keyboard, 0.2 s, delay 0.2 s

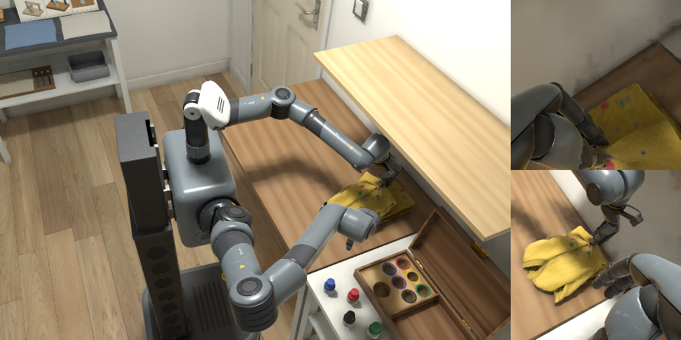R 333 1097 800, 5 100 8, 55 -9 83, 86, tips 17 -5 123, 28 98 125, 6 98 125, -17 98 121. L 493 1200 1090, -10 99 -7, -86 -12 -50, 0, tips 12 -39 125, 24 -52 125, 6 -55 127, -13 -48 121. Base. Camera 1300, 2 72 69, 100 -3 0

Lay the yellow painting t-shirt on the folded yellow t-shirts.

R> x1 B 7 0 0.1
